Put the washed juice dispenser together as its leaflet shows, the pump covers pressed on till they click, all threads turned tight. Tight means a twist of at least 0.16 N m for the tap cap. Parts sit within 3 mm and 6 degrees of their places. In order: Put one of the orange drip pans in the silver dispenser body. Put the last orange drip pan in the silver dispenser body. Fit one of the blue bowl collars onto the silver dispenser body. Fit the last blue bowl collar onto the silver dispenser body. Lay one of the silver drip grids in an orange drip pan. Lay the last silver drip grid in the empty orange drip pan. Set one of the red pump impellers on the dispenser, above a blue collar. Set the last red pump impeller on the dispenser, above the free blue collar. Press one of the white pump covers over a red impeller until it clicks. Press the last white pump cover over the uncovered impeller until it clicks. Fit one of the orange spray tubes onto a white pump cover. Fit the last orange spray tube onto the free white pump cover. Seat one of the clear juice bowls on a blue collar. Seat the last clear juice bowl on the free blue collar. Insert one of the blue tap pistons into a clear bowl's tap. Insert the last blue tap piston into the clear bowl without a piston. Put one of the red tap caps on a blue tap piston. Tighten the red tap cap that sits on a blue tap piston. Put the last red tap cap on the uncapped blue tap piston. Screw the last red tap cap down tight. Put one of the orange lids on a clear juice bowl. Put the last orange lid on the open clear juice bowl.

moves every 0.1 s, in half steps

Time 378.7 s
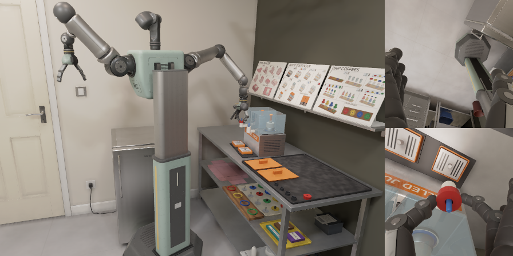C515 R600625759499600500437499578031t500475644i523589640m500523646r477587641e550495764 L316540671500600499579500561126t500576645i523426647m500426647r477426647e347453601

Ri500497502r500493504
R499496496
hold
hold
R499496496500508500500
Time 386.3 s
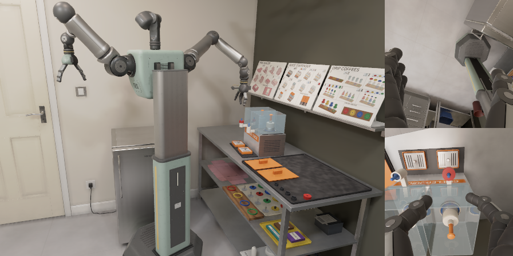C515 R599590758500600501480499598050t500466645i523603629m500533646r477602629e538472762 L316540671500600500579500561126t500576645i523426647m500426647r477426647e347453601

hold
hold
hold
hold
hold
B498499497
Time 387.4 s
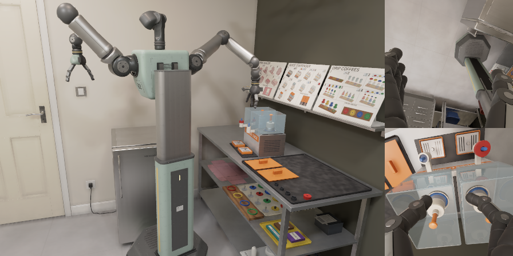C515 R620590732500600500492500600050t500466645i523603629m500533646r477602629e556473746 L328540681500600500586500550126t500576645i523426647m500426647r477426647e350453606

B459489436
B455489431
B453489426
B451488423
B451488423
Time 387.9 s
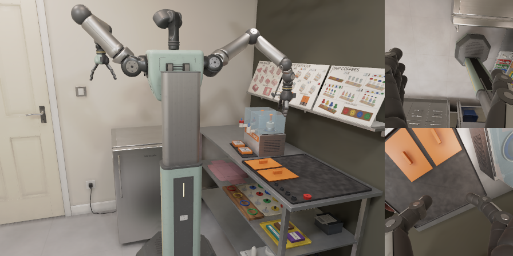C515 R652591674500600500517500599050t500466645i523603629m500533646r477602629e596472699 L357540695500600499596500528126t500576645i523426647m500426647r477426647e360453619

B453489427
B456489431
B459490435
B464491444
B470492453
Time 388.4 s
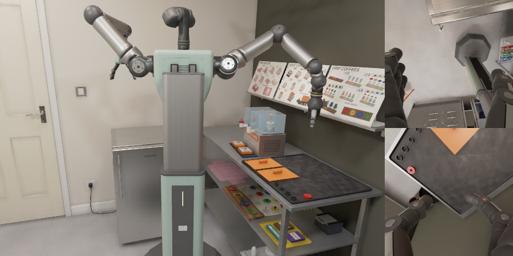C515 R669591603500600501543499590050t500466645i523603629m500533646r477602629e621472647 L390540702499600500600501501126t500576645i523426647m500426647r477426647e372453628

B477493463
B485496476
B493498489
hold
hold
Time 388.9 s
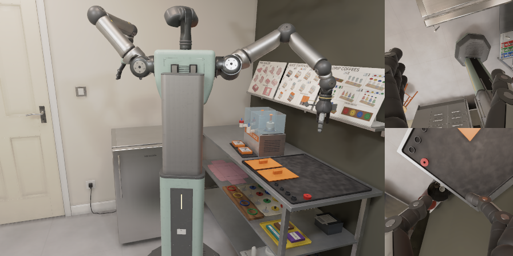C515 R670591586500600501548499588050t500466645i523603629m500533646r477602629e626472629 L398540703499600500600501495126t500576645i523426647m500426647r477426647e376453630

hold
hold
hold
R499516486500502500500
R497534480499506498500
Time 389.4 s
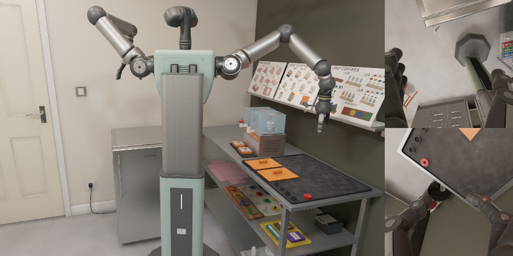C515 R670593585500600500549500587050t500466645i523603629m500533646r477602629e626473629 L398540703500600500600500495126t500576645i523426647m500426647r477426647e376453630

R492560473498512497500
R488578472498516497500
R480590472496518498500
R478594472495518497500e528560480
R474596474496518495500
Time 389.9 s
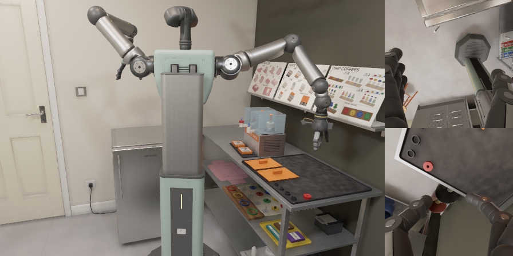C515 R666616578502600497562501578050t500466645i523603629m500533646r477602629e633486622 L398540703500600500600500495126t500576645i523426647m500426647r477426647e376453630

R471592477496518495500
R470592478496518495500
R471592477496518495500
R471594477496518495500
R472594471495518497500
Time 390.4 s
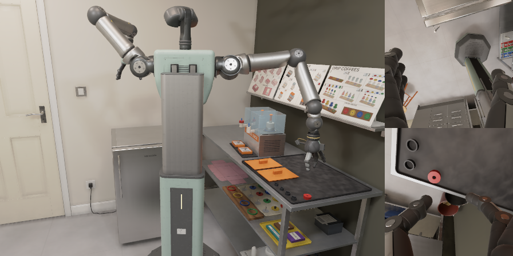C515 R660640573505600493574501568050t500465645i523603629m500533646r477602629e639504614 L398540703500600500600500495126t500576645i523426647m500426647r477426647e376453630

R475594469496518495500
R478590469496518495500
R480582468496516495500
R484570470496514495500
R487552477499510496500
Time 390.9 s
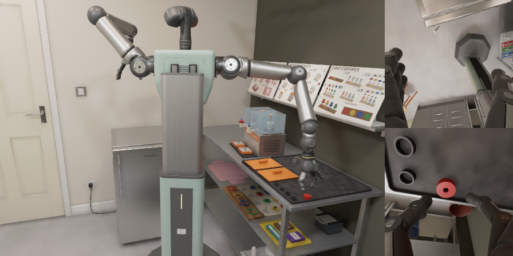C515 R655664565506599489583501555050t500465645i523603629m500533646r477602629e639525607 L398540703500600500600500495126t500576645i523426647m500426647r477426647e376453630

R490532485499506496500
R495514491
hold
R497498500500500500500
hold
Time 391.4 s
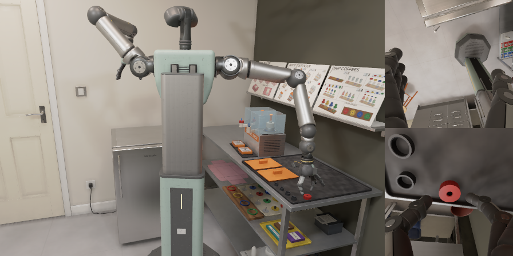C515 R653668563508599488585499553050t500465645i523603629m500533646r477602629e638530605 L398540703500600500600500495126t500576645i523426647m500426647r477426647e376453630

hold
hold
R503512495
R507524492
R505526493
R503524495
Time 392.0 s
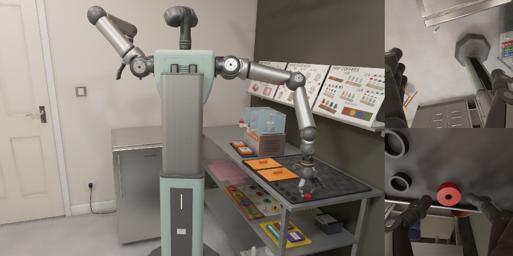C515 R655672562508599488585500553050t500465645i523603629m500533646r477602629e637534604 L398540703500600500600500495126t500576645i523426647m500426647r477426647e376453630

R500514497500500500500
hold
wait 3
Rt500503500m500497500
Rt500504500m500495500
Rt500504500
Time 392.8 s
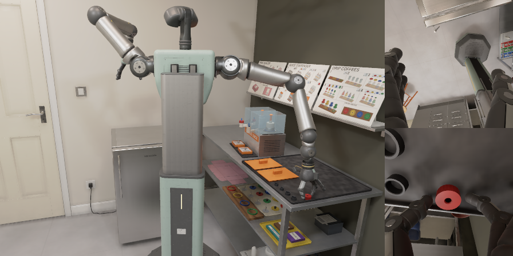C515 R655674562507599488585500553047t500467645i523603629m500531646r477602629e637536603 L398540703500600500600500495126t500576645i523426647m500426647r477426647e376453630

Rt500504500m500495500
Rt500504500m500495500
Rt500504500m500495500
Rt500504500m500495500
Rt500504500m500495500
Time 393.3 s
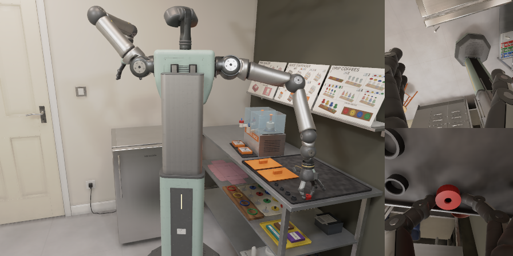C515 R655674562507599488585500553034t500472645i523603629m500524647r477602629e637536603 L398540703500600500600500495126t500576645i523426647m500426647r477426647e376453630

Rt500501500m500499500
Rt500504499i500498502m500493498r500498502
Rt500508498i500495504m500487496r500495504
Rt500510497i500494505m500484494r500494505
Rt500510497i500494505m500485495r500494505
Rt500512497i500494505m500484495r500494505
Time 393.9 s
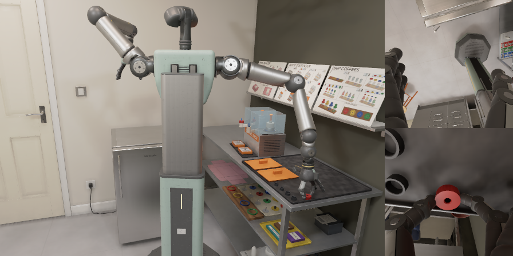C515 R655674562507599488585500553032t500473645i523597633m500522646r477597633e637536603 L398540703500600500600500495126t500576645i523426647m500426647r477426647e376453630

Ri500494505r500493505
Ri500493505r500493505
Rt500511497i500493504r500493504
R499490498i500493504r500493504
R499476498i500493504r500493504
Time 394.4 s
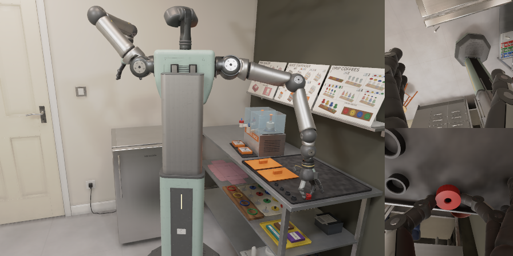C515 R655673562507599488585500553032t500473645i523587640m500523646r477586641e637535604 L398540703500600500600500495126t500576645i523426647m500426647r477426647e376453630

R499458498i500493504r500493504
R499440498i500493504r500493504
R499436498
R499452498
R499472498
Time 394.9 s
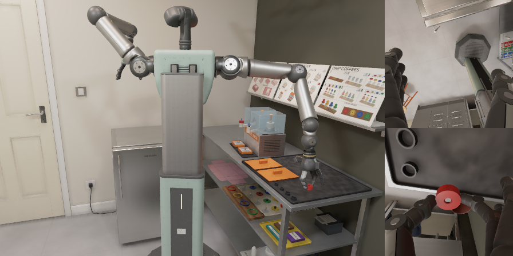C515 R655660562508599488585500553032t500473645i523580645m500523646r477579645e639523607 L398540703500600500600500495126t500576645i523426647m500426647r477426647e376453630

R499488498
R499496498
hold
hold
B503502503
B512507511
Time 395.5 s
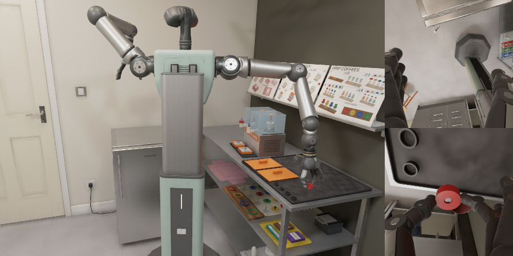C515 R655659563507599488585500553032t500473645i523579645m500523646r477579645e639522608 L398540703499600500600501495126t500576645i523426647m500426647r477426647e376453630

B523514523
B534520534
B543526543
B549531550
B551533552
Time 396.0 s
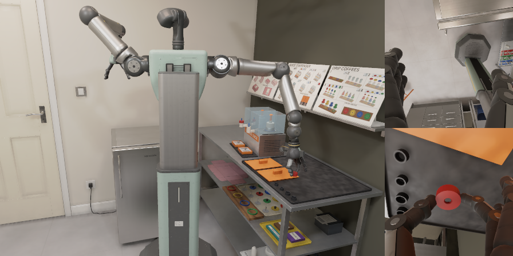C515 R647659604509599490577500564032t500473645i523579645m500523646r477579645e625522647 L373540709499600500600501509126t500576645i523426647m500426647r477426647e361453634

B551532553
B547530549
B541526543
B531519532
B521512522
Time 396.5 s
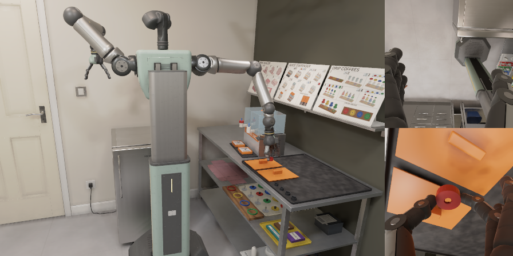C515 R630658652511599491566500575032t500473645i523579645m500523646r477579645e600523693 L342541711500600499597500525126t500576645i523426647m500426647r477426647e343453634

B509506510
hold
hold
hold
hold
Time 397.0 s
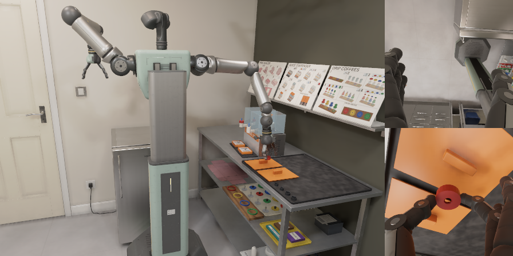C515 R627659658511599491564500577032t500473645i523579645m500523646r477579645e597522697 L339539709499600500596501527126t500576645i523426647m500426647r477426647e341453634

hold
hold
hold
hold
hold
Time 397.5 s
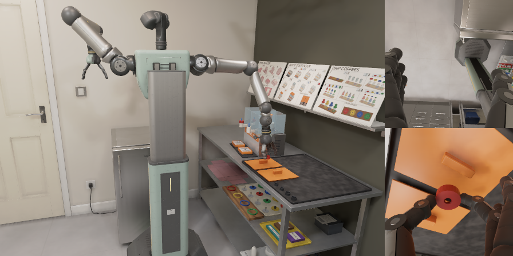C515 R627659659511599491564500577032t500473645i523579645m500523646r477579645e597522697 L338540711500600499596500527126t500576645i523426647m500426647r477426647e341453635

R494486499500494500500
R487470506500486500500
R477454516500476500500
R467444523500468500500
R464440531500464500500
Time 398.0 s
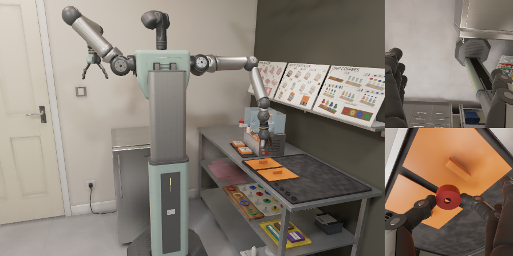C515 R622650662512599493549500587032t500473645i523579645m500523646r477579645e596513701 L338540710500600500596501527126t500576645i523426647m500426647r477426647e341453634

R462442535501464502500
R461444538500464503500
R461448538498464501500
R461448541500464500500
R462448543501466502500
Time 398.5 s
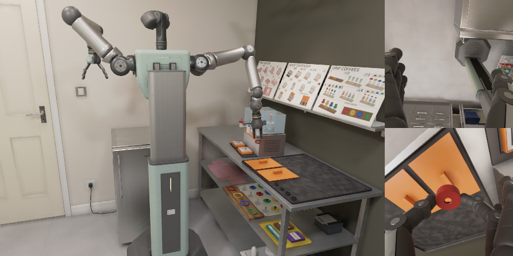C515 R612635673514599497517501599032t500473645i523579645m500523646r477579645e591496707 L338540710500600500596501527126t500576645i523426647m500426647r477426647e341453635

R464450544501464502500
R464452544500464500500
R467452549498466501500
R473454552498466501500
R478458556500464500500
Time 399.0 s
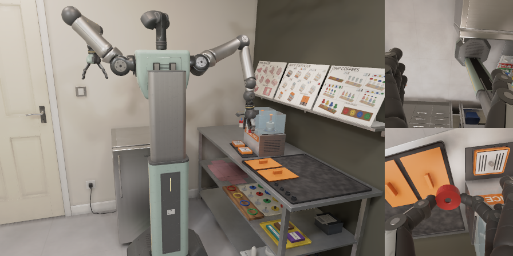C515 R603622687513599501483502599032t500473645i523579645m500523646r477579645e583480713 L338540710500600500596500527126t500576645i523426647m500426647r477426647e341453635

R483460559501464502500
R491464563500464503500e459460525
R499468567500464500500e460468527
R509474569500464500500
R516482569500466500500
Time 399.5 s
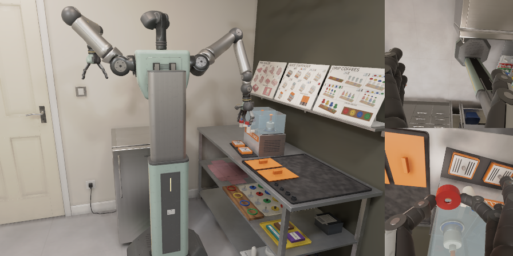C515 R601613704512599504454502589032t500473645i523579645m500523646r477579645e572470719 L338540710500600500596500527126t500576645i523426647m500426647r477426647e341453634

R521488562500468500500
R524492555500470500500
R520496541500478500500
R513498526500486500500
R504498512
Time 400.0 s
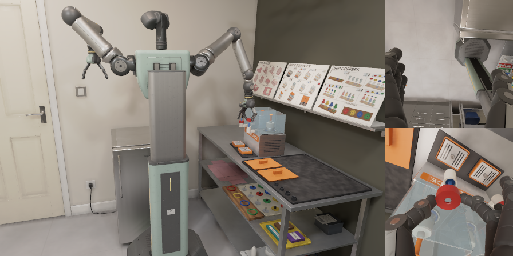C515 R606611719511599506431503573032t500473645i523579645m500523646r477579645e570469721 L338540710500600500596500527126t500576645i523426647m500426647r477426647e341453634

hold
hold
hold
R500504497503500498500
R500510497505500496500
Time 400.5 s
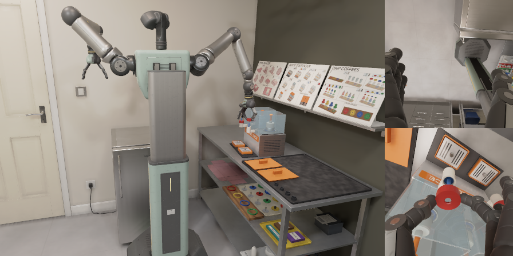C515 R606611720511599507431503572032t500473645i523579645m500523646r477579645e570470721 L338540710500600500596500527126t500576645i523426647m500426647r477426647e341453634

R499514496e508514504
R499514496e507514505
Re506508501
hold
R499498498502500499500
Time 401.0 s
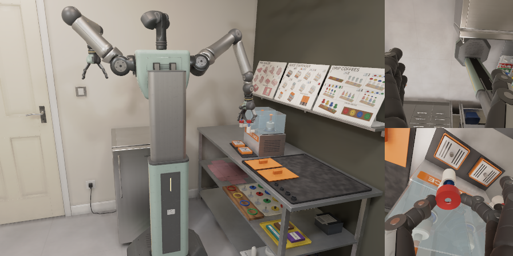C515 R606614720512599509431502572032t500473645i523579645m500523646r477579645e572472722 L338540710500600500596500527126t500576645i523426647m500426647r477426647e341453634

hold
hold
hold
R500502497
R499508498498500501500
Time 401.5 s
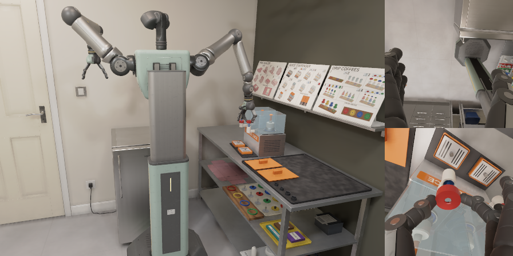C515 R606615720512599509431502572032t500473645i523579645m500523646r477579645e572472721 L338540710500600500596500527126t500576645i523426647m500426647r477426647e341453634

R499510498
R499510498
R499510498
R500510497
R500510497
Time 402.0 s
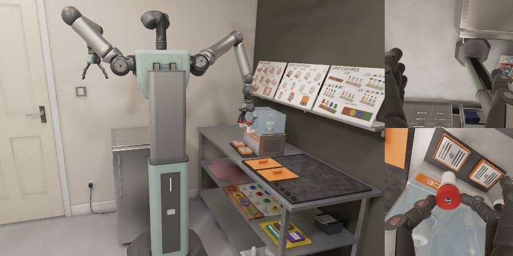C515 R606618720512599508431502572032t500473645i523579645m500523646r477579645e574475721 L338540710500600500596500527126t500576645i523426647m500426647r477426647e341453634

R500510497
R499508498
R499508498
R499510498
R498510497
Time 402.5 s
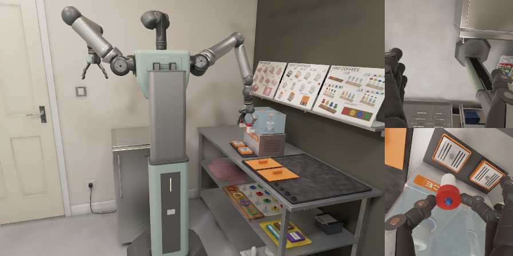C515 R606621720512599508431502572032t500473645i523579645m500523646r477579645e576477721 L338540710500600500596500527126t500576645i523426647m500426647r477426647e341453634

R499510496
R500508497
hold
hold
R500500497500514500500e497502505
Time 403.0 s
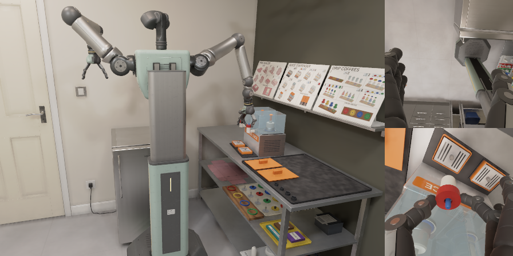C515 R606623720512599508431502572032t500473645i523579645m500523646r477579645e577478721 L338540710500600500596500527126t500576645i523426647m500426647r477426647e341453634

R499500498500528500500
R499498498500532500500
R500500497500532500500
R500500497500534500500
R500500497500534500500
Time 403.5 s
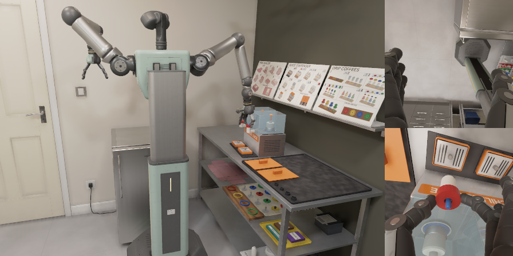C515 R606623720514599505455502589032t500473645i523579645m500523646r477579645e577478720 L338540710500600500596500527126t500576645i523426647m500426647r477426647e341453634

R500500497500532500500
R502500499500532500500e500500503
R500500500500532500500
R500500500499530498500i500499500m500485496r500499500
R502500499500520500500
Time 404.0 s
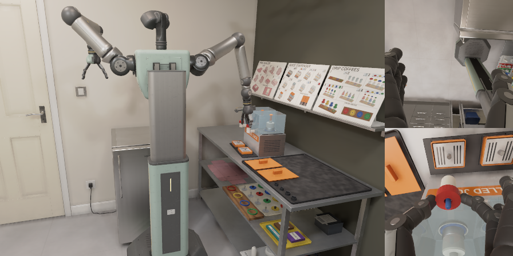C515 R606623720515599500483502599032t500473645i523579645m500523646r477578645e577478720 L338540710500600500596500527126t500576645i523426647m500426647r477426647e341453634

hold
hold
Rt500508498m500488497
R500500497500498500500t500503499m500496499
R500500497498492501500t500499500m500501500
R502500499498484501500
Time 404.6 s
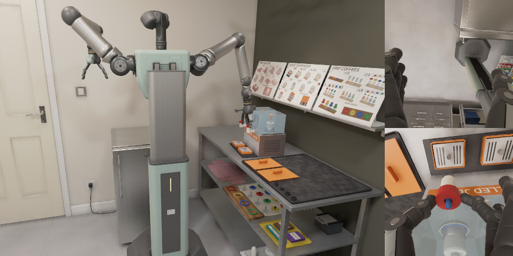C515 R606623720514599500484502599033t500473645i523578645m500524646r477578645e577477720 L338540710500600500596500527126t500576645i523426647m500426647r477426647e341453634

R500500500497476502500t500499500
R500498497497468502500t500499500m500501500
R500498497495464504500t500497500m500503500
R499498498495462504500t500493500i500508496m500508500r500508496e491504515
R498498497497464502500t500490500i500514492m500512500r500516491
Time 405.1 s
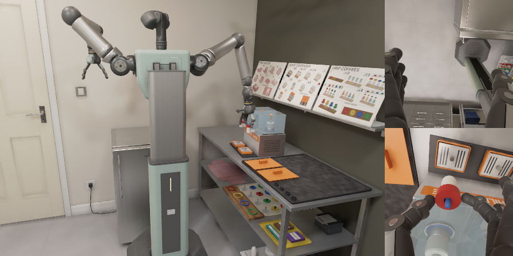C515 R607623720512599500459505591038t500470645i523578645m500526647r477578645e576478722 L338540710500600500596500527126t500576645i523426647m500426647r477426647e341453634

R495498494497464502500t500488500i500514492m500513500r500517490
R493500491495464504500t500487500i500513491m500512500r500516490
R490500487497464505500t500487500i500511492m500512500r500511492
R486500486498464504500t500487500i500509493m500512500r500508494
R485498484497464502500t500487500m500512500e493502511
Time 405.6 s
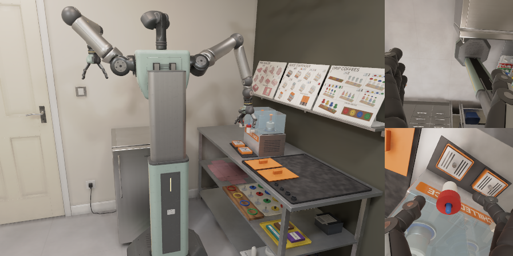C515 R604623718508600500428506569074t500453645i523598632m500545647r477600632e575479723 L338540710500600500596500527126t500576645i523426647m500426647r477426647e341453634

R484498482497464502500t500487500i500504497m500512500e491504515
R482500484498464504500m500509500r500501499e494504512
R481500482498464504500e496504508
R479500481500464503500e497502505
R481500479500464503500e497502505
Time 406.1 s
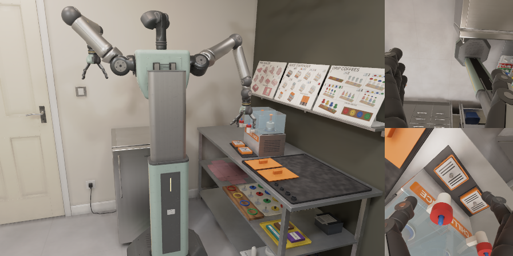C515 R600623714505600499410505543098t500441645i523603629m500557647r477601630e574480726 L338540710500600500596500527126t500576645i523426647m500426647r477426647e341453634

R482498481498464504500r500502498e495504509
R482498484498464504500e495504509
R483500485500464503500e498504507
R486500486501466504500e499506506
R490500487501464504500
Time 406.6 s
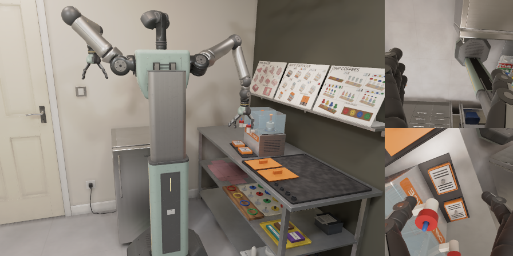C515 R595624710502600500400502506099t500441645i523602629m500557647r477601631e573481728 L338540710500600500596500527126t500576645i523426647m500426647r477426647e341453634

R493500491500464503500
R495498494500468503500
R498498497500478503500
hold
hold
